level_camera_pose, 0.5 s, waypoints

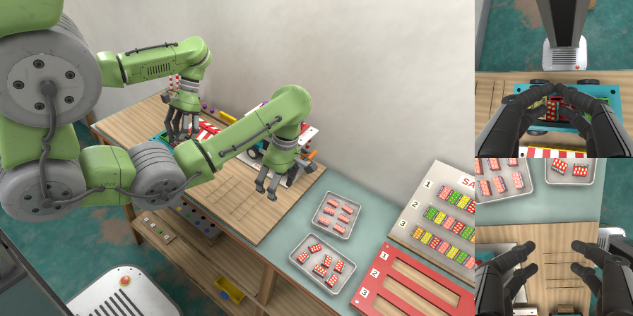R 124 608 539, 0 100 0, -66 0 -75, 50, tips 19 -33 147, 18 33 147, -18 33 147, -18 -33 147. L -155 614 721, -21 87 -44, -76 14 64, 0, tips 18 8 146, 18 -5 146, -18 -17 147, -18 15 146. Base. Camera 732, 3 69 72, 100 -4 0
R531652385500600500434500425050t500500500i500500500m500500500r500500500 L461653430479587456424514564000t500500500i500500500m500500500r500500500 B500500500

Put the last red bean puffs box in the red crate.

L460654430479588457425514564000t500497499i500503498m500505499r500495498
